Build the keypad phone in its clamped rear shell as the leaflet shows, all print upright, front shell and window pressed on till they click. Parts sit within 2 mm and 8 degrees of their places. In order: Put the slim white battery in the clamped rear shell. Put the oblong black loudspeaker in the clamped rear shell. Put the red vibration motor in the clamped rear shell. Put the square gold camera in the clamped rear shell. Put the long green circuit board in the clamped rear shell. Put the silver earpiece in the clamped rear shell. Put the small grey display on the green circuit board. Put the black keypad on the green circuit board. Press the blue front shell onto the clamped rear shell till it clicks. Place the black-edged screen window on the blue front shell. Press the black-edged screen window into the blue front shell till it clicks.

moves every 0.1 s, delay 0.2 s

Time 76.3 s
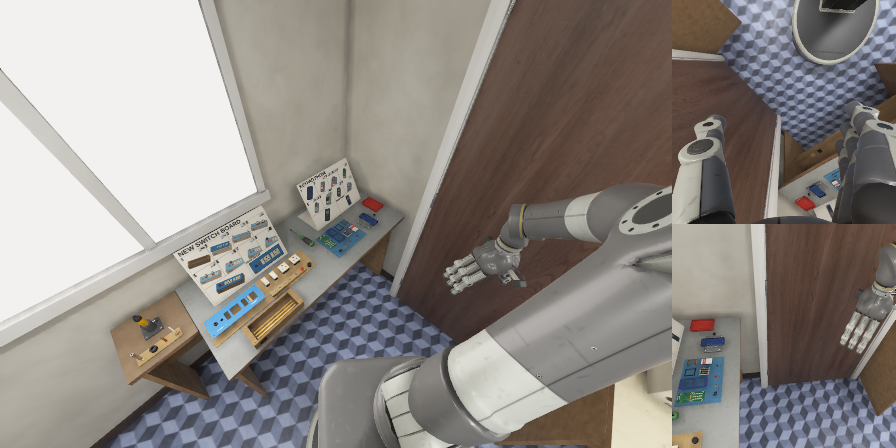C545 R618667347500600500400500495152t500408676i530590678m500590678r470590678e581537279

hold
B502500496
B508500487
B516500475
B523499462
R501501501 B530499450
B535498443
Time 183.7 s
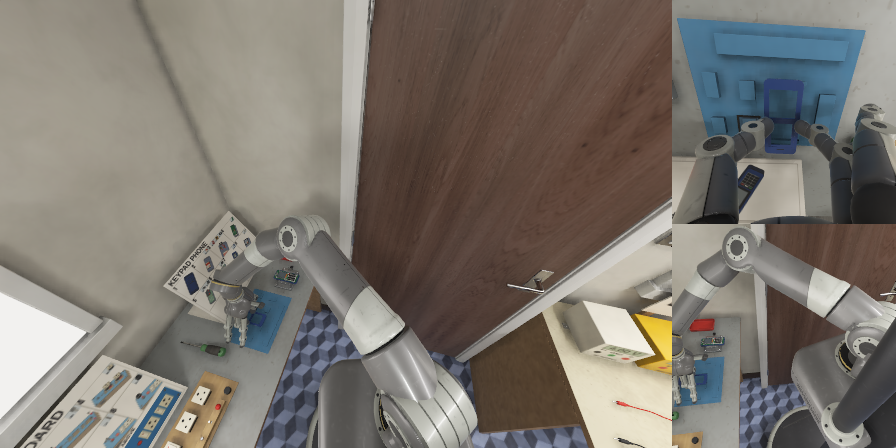C545 R410735349500600500474500403027t500474676i530606672m500524679r470605672e483600338

R523493538
R523498540
R523500541
R524500541
R524500542e519511513
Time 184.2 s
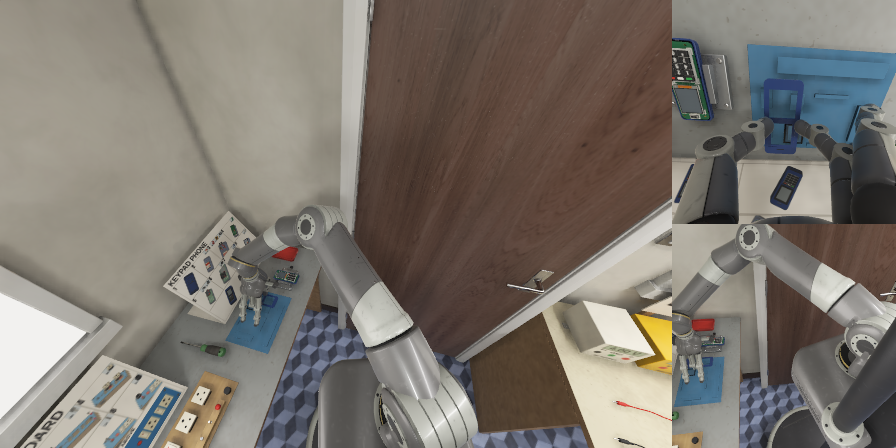C545 R422732370499600500475500403027t500474676i530606672m500524679r470605672e494599345

R524500541
R523502540
R521503537
R516504529
R511505519
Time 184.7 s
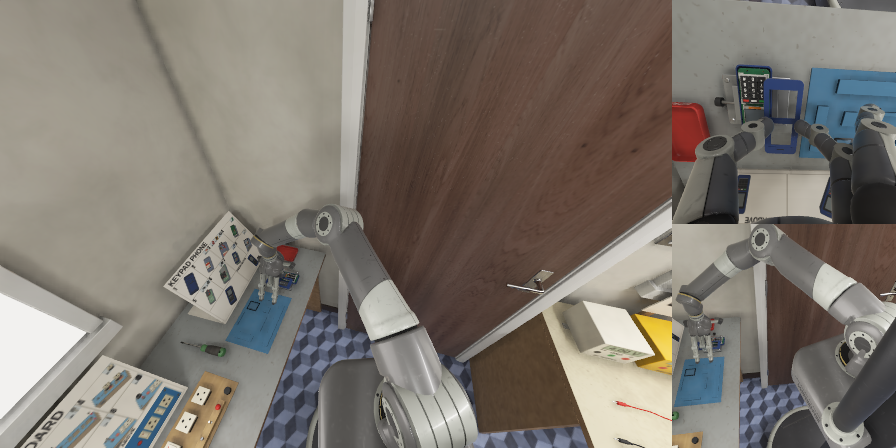C545 R435733392500600500475500403027t500474676i530606672m500524679r470605672e503606351

R506503509
hold
hold
hold
hold
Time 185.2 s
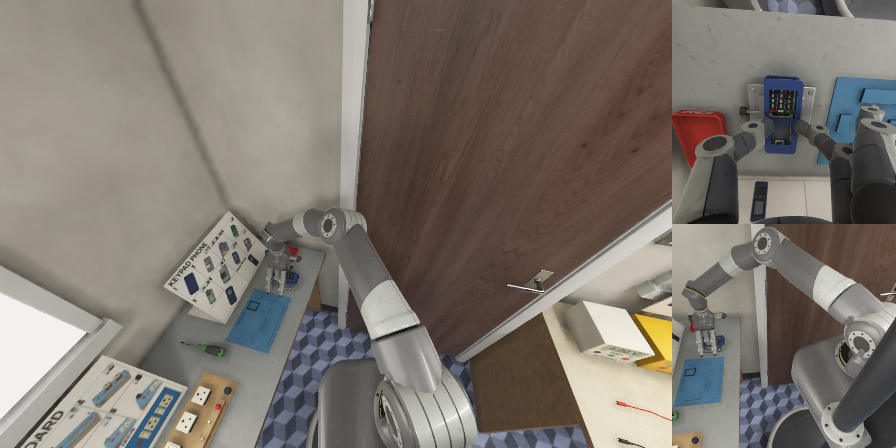C545 R438734397500600500474500403027t500474676i530606672m500524679r470605672e505608352

R500502500
R501504500
R502505501
R502503501
R501502501
R501502501
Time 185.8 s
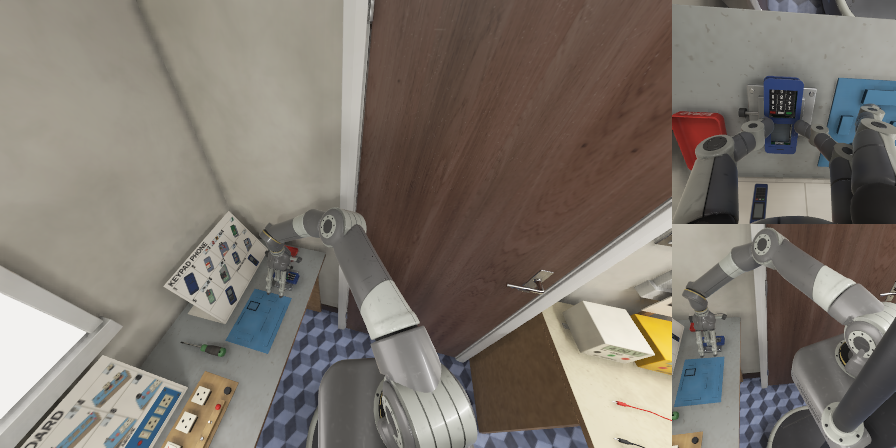C545 R438736398500600500474500403027t500474676i530606672m500524679r470605672e505609352

hold
hold
hold
R500501499
R500502500
R500502500
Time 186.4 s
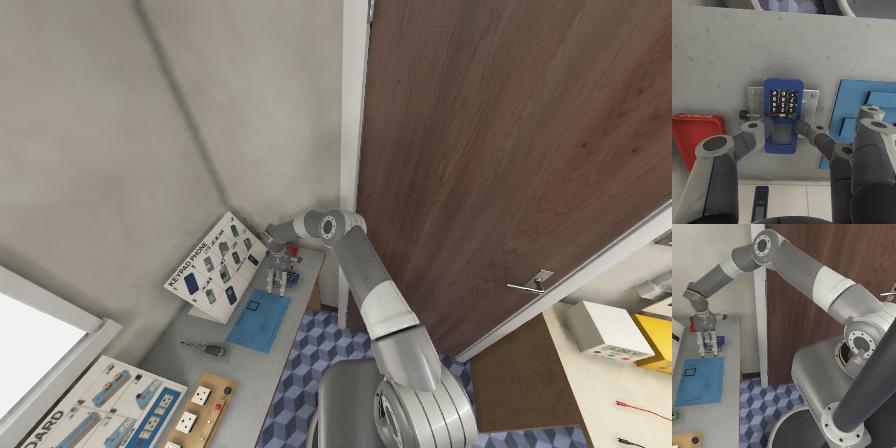C545 R439737398500600500474500403027t500474676i530606672m500524679r470605672e505610352

R500503500
hold
hold
R500500500
R500499500
R500498500
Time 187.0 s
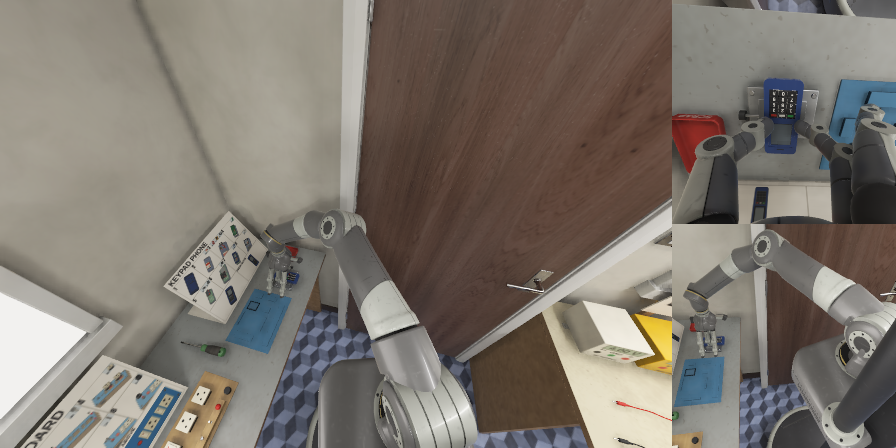C545 R439737398500600500474500403027t500474676i530606672m500524679r470605672e505610352

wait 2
Rt500504498i500503498m500493497r500501499
Rt500501499i500514490m500497498r500509494
Rt500497500i500512492m500502499r500517488
Rt500496500i500518486m500504500r500518486
Rt500496500i500510492m500504500r500511491
Ri500507493r500505495
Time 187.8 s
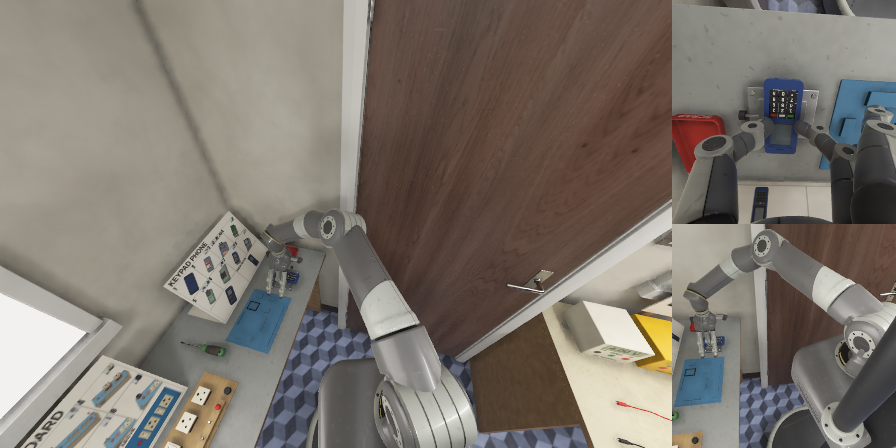C545 R439736398500600500474500403030t500472676i530617664m500525678r470620662e505610352

Ri500503497r500503497
hold
Rr500503497
Rr500503497
Rr500503497
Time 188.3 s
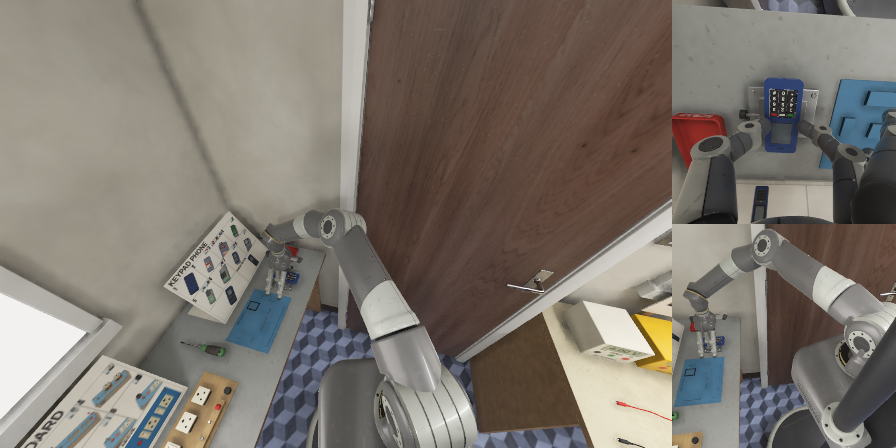C545 R439736398500600500474500403035t500470676i530625657m500528678r470618663e505610352

Rr500506494
hold
R500498500
R500493500
R500490500
R501489500
R501492499
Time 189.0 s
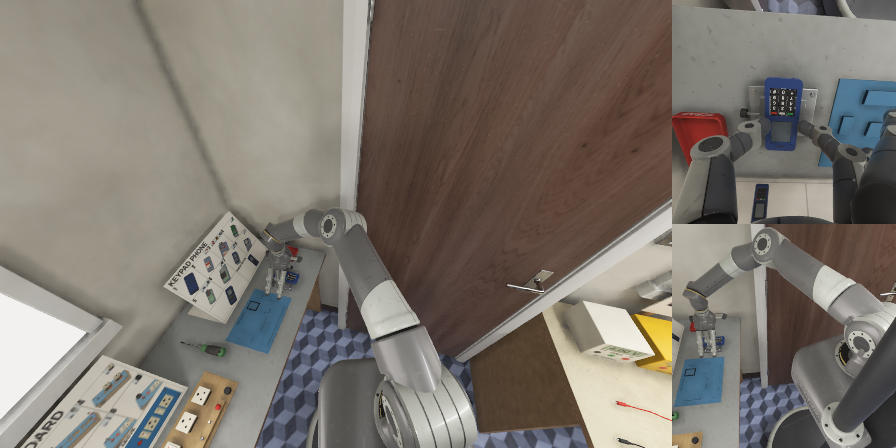C545 R439733398500600500474500403035t500470676i530625657m500528678r470619662e505608352

hold
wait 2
Rt500497501m500503501
Rt500483505m500518504
Rt500459506m500540505
Rt500444500m500552500
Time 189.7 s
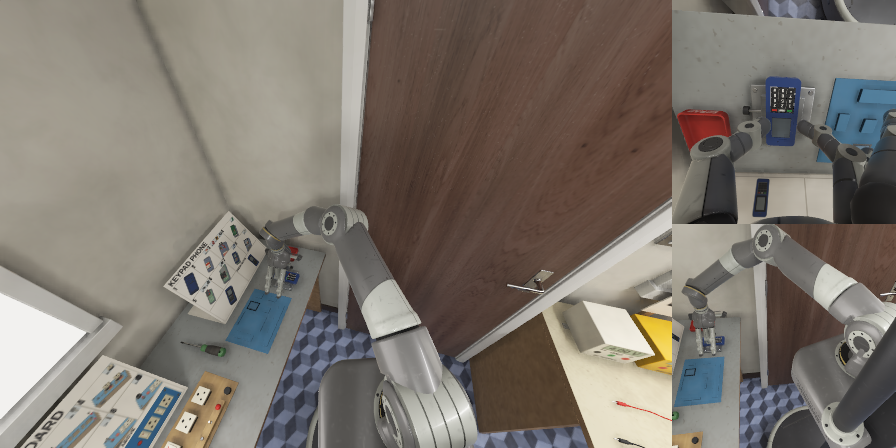C545 R439732398500600500474500403043t500467677i530625657m500532679r470619662e506606351

Rt500451496m500546496
Rt500468493
Rt500486496
Rt500494498
Rt500498499
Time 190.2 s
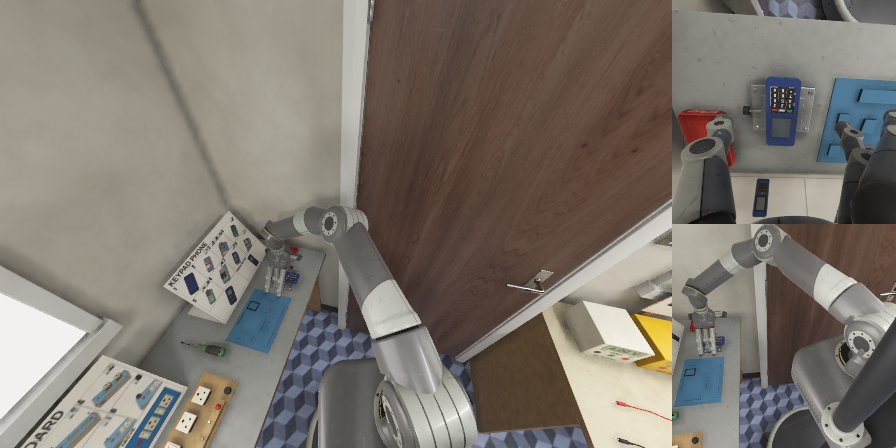C545 R439732398500600500474500403152t500410677i530625657m500589679r470619662e506606351

R497500497t500507499m500492499
R493501492t500512499m500489499
R489502488t500510499m500489499
R487502487t500509499m500489499
R487502486t500508500m500488500
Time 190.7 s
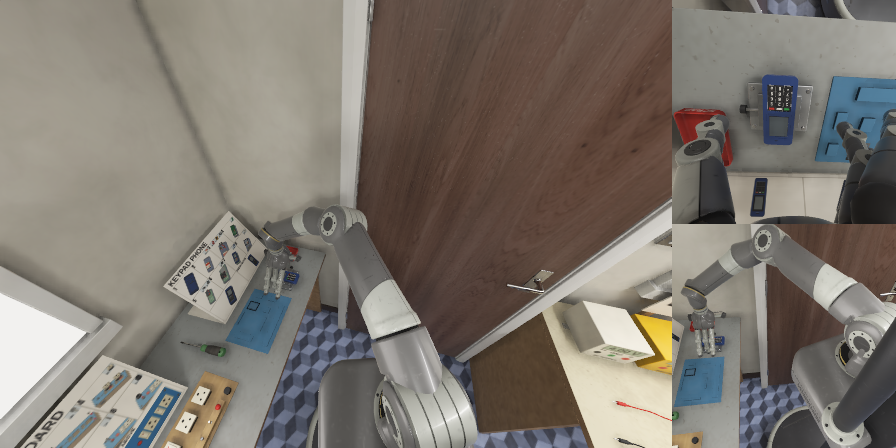C545 R437732395500600500474500403141t500417677i530625657m500581678r470619662e504606351

R487502486t500508500m500487500
R487502486t500507500m500487500
R487502486t500507499m500487500
R487502486t500507499m500487500
R487502485t500508499m500487500
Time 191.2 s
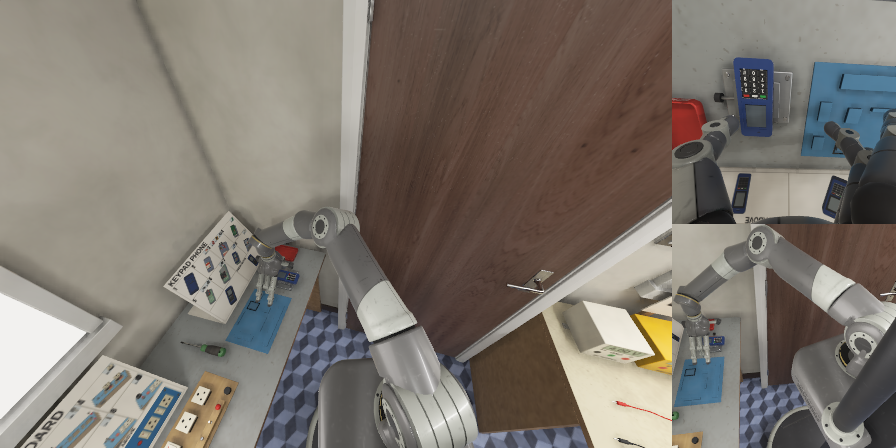C545 R429734388500600500474500403112t500427676i530625657m500563678r470619662e498606349

R488502486t500508500m500487498
R487502486t500509500m500488492e494504498
R487502486499500500500t500510500m500488487e493506498
R488503486t500511500m500488485
R487503486t500510500m500490489
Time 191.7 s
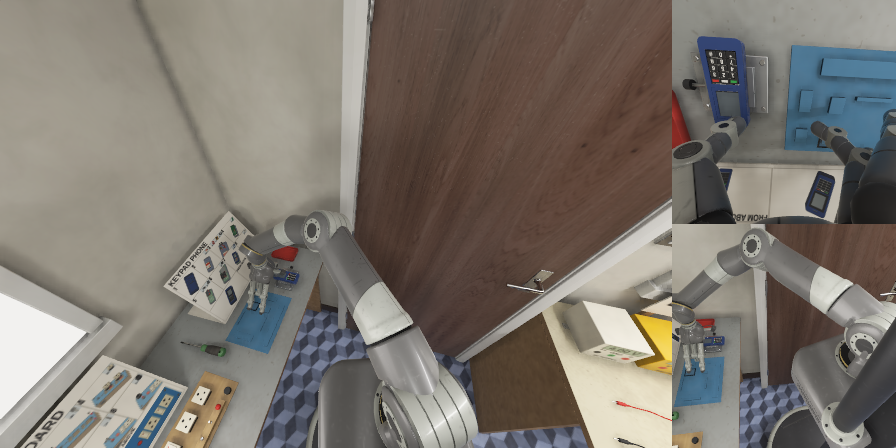C545 R422735380500600500474500403082t500438676i530625657m500543673r470619662e494607347

R487503486t500510499m500496494
R487504486t500512491m500497498
R488505486t500512488
R488506487t500512484
R488508487t500510491
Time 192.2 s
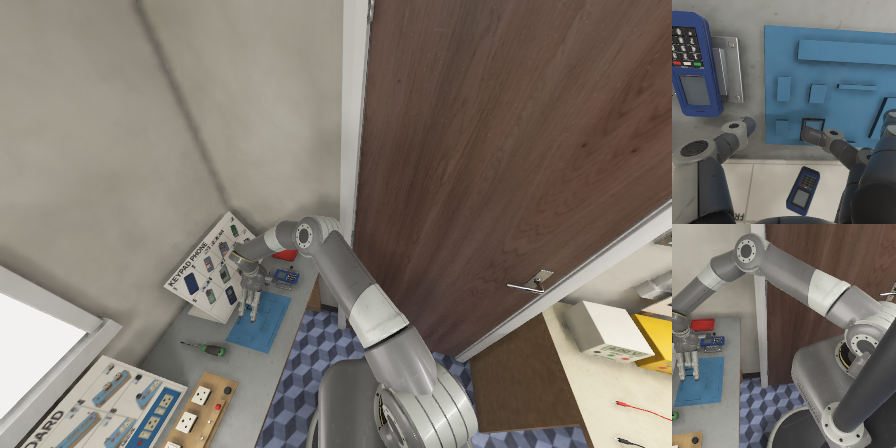C545 R414737372500600499474499403054t500454672i530625657m500532660r470619662e488609344

R489510487t500506500i500497503m500492497r500504496
R490511488t500496504i500501500m500499500r500506495
R491511490t500499498m500501500
R492511491t500501495i500501499
R494509493t500504495m500502501
